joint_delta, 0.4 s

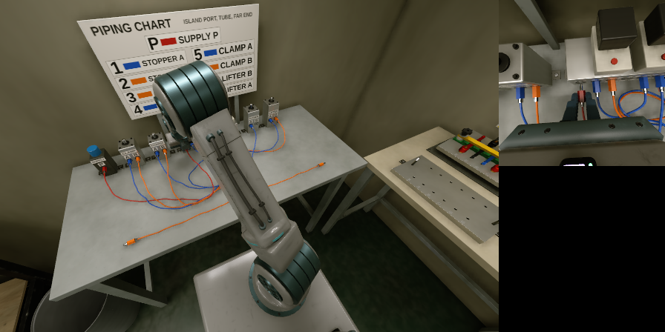R joints -23 34 -12 100 4 23 10, 660 124 60, 41 1 -91, 2 -100 0, 13. Torso joints 480. Base. Head -24 49. Camera -6 118 638, 60 -27 -76, -41 -91 0

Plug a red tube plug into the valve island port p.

R506511503480501508497487 B500500500
